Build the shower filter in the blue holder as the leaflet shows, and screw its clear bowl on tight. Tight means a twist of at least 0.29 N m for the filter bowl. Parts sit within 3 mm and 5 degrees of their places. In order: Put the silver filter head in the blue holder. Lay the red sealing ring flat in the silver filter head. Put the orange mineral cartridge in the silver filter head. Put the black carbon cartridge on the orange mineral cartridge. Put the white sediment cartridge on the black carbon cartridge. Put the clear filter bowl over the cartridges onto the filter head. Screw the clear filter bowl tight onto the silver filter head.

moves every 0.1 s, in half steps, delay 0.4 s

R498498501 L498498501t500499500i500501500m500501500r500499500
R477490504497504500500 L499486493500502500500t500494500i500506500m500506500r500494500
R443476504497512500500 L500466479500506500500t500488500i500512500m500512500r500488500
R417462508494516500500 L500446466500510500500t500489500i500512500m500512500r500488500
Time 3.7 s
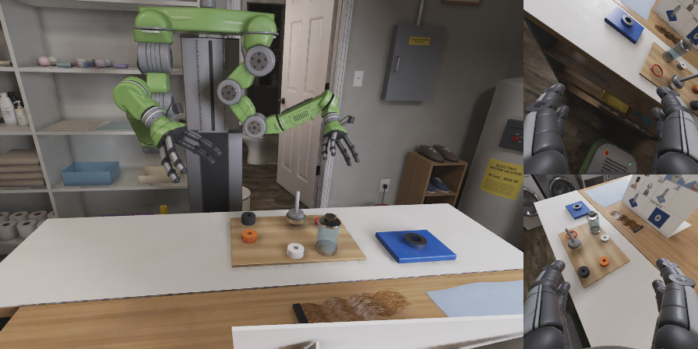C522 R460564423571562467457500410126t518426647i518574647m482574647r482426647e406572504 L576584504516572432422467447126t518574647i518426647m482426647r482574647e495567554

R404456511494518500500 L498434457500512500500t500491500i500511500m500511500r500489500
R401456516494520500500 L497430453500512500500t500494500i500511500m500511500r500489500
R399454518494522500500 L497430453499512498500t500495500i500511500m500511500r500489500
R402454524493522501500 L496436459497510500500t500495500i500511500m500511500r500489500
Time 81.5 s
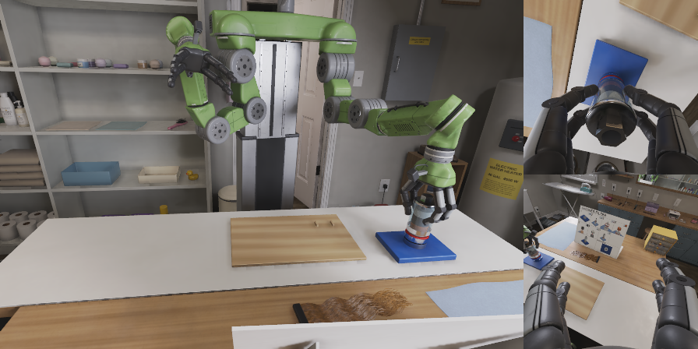C522 R464514435537545419413485453126t518426647i518574647m482574647r482426647e458559501 L605590412500600500475500597035t519525646i518475646m482472646r482529646e586541486

L501498502500606500500
L500498503500606500500
L500498503500606500500
L501498502500606500500
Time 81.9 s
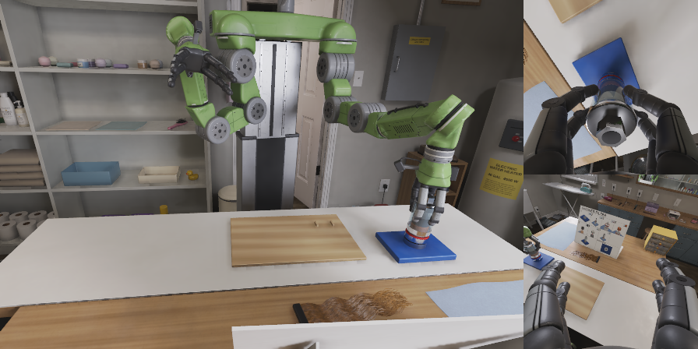C522 R464514435537545419413485453126t518426647i518574647m482574647r482426647e458559501 L605590412500600500550500586035t519525646i518475646m482472646r482529646e586544485

L501498502500606500500
L500498503500606500500
L500498503500606500500
L500498503500606500500
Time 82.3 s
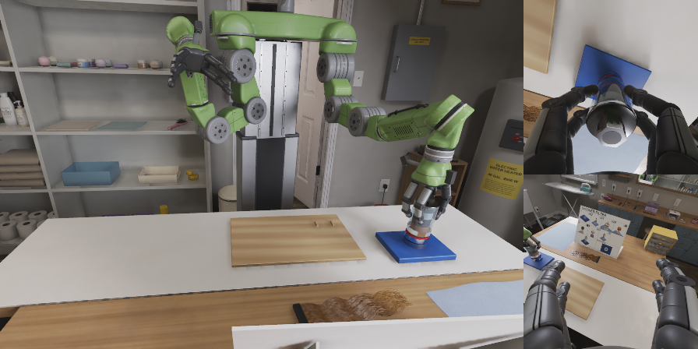C522 R464514435537545419413485452126t518426647i518574647m482574647r482426647e458559501 L605590412500600500596500527034t519525646i518475646m482472646r482529646e587547484

L501498502500606500500
L500498503500606500500
L500498503498606501500
L498498501498606501500e500502500
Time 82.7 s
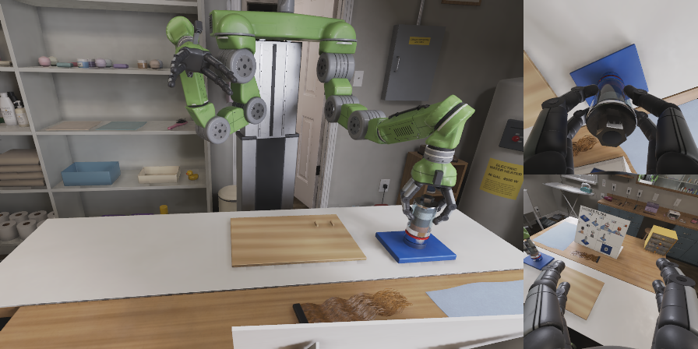C522 R464514435537545419413485452126t518426647i518574647m482574647r482426647e458559501 L605590412500600500588500452034t519525646i518475646m482472646r482529646e587549484

L500498503499606498500
L500498503499600498500t500492497i500513496m500514496r500484496
L500498503498564501500t500497499i500504499m500505499r500495499
Lt500501500i500499500m500499500r500501500
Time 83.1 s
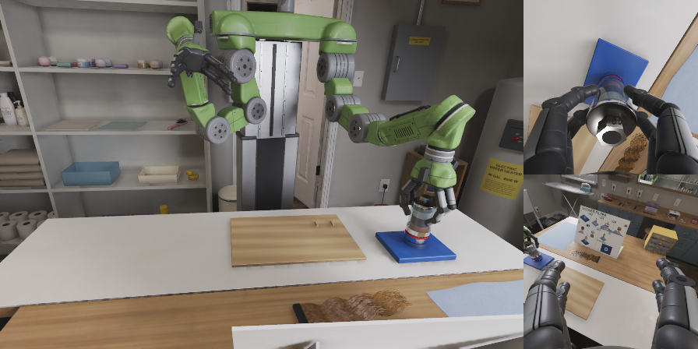C522 R464514435537545419413485452126t518426647i518574647m482574647r482426647e458559501 L605590412500600500530500404034t519525646i518475646m482472646r482529646e587551483

Lt500501500i500499500m500499500r500501500
L500498503499496498500t500502500i500499500m500498500r500502500
Lt500502500i500498500m500498500r500502500
Lt500507500i500493500m500494500r500506500
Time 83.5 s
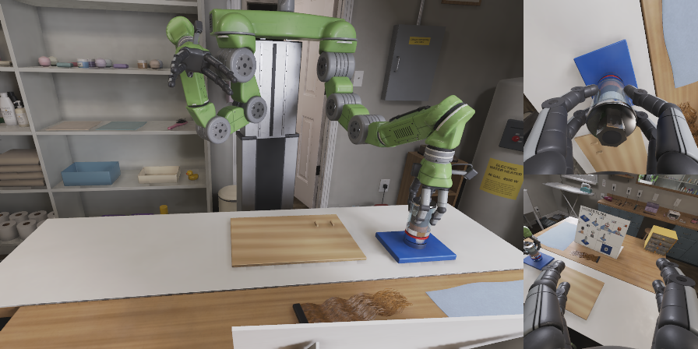C522 R464514435537545419413485453126t518426647i518574647m482574647r482426647e458559501 L605590412500600500473500404036t519526646i518474646m482472646r482529646e587552483

Li500492500m500494500r500505500
Lm500496500r500502500
Li500497500m500499500
hold
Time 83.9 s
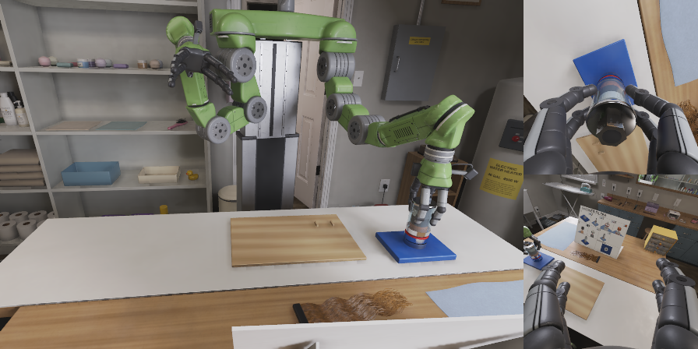C522 R464514435537545419413485452126t518426647i518574647m482574647r482426647e458559501 L605590412500600499475500403041t519528646i518472646m482469646r482532646e587552483

L500498503t499501501i500500501
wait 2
L500498503500458500500
L500498503500414500500
L500498503500396500500
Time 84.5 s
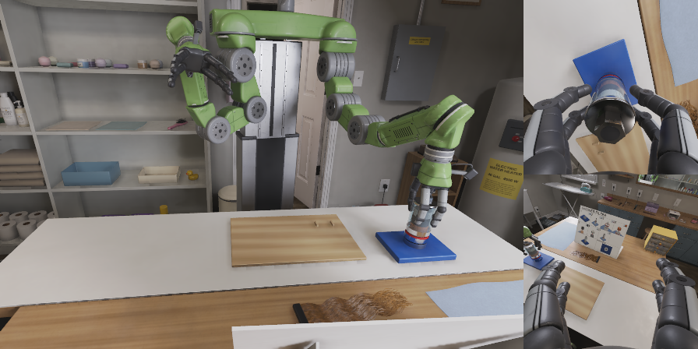C522 R464514435537545419413485453126t518426647i518574647m482574647r482426647e458559501 L605590412500600500475500403054t518535647i518465647m482465646r482535646e587552483

L500498503500396500500
L500498503498394501500
L500500503498394501500
L500498503500394500500
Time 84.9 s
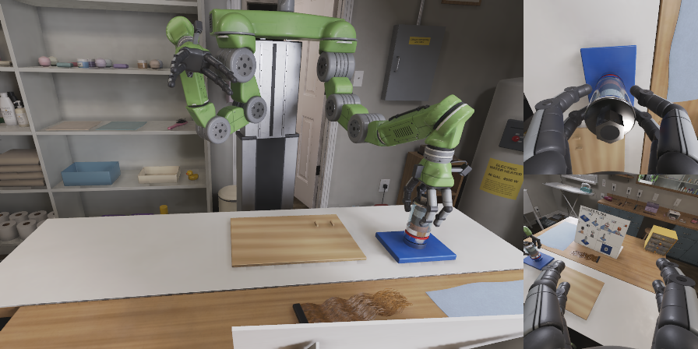C522 R464514435537545419413485452126t518426647i518574647m482574647r482426647e458559501 L605590412500600500532500405054t518535647i518465647m482465646r482535646e587550484

L500498503500394500500
L500498503500394500500
L500498503498394501500
L500498503498394501500
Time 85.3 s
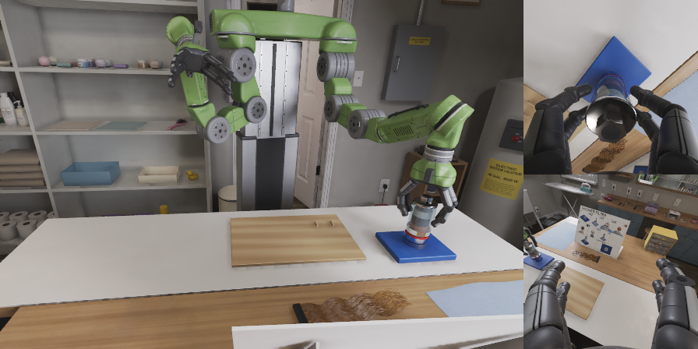C522 R464514435537545419413485452126t518426647i518574647m482574647r482426647e458559501 L605590412500600500584500446054t518535647i518465647m482465646r482535646e586547485

L501500504500394500500
L501498502500396500500
L501498502500394500500
L500498503498394501500e500486500
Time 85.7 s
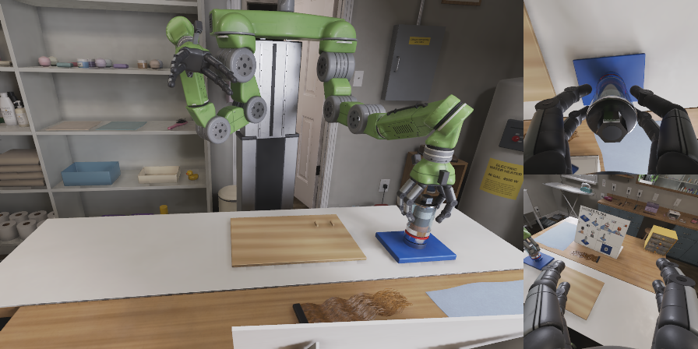C522 R464514435537545419413485452126t518426647i518574647m482574647r482426647e458559501 L605590412500600499595500530054t518535647i518465647m482465646r482535646e586543486

L500498503498394501500
L500498503500394500500
L500498503500394500500e500486497
L500498503500394500500e500496497
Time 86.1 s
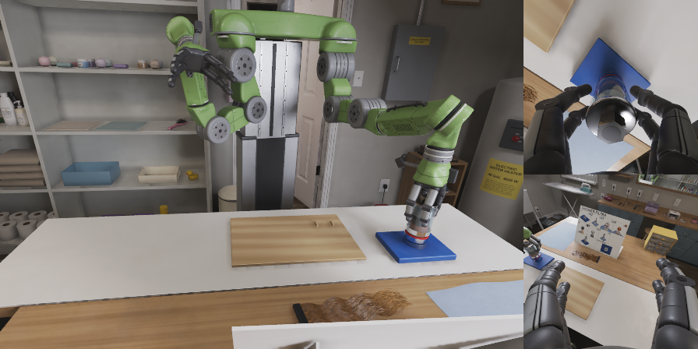C522 R464514435537545419413485452126t518426647i518574647m482574647r482426647e458559501 L605590412501600500556500583054t518535647i518465647m482465646r482535646e586539487

L500500503500394500500
L501498502500394500500e502496499
L501498502497394500500e502504499
L500498503497394500500e502502499
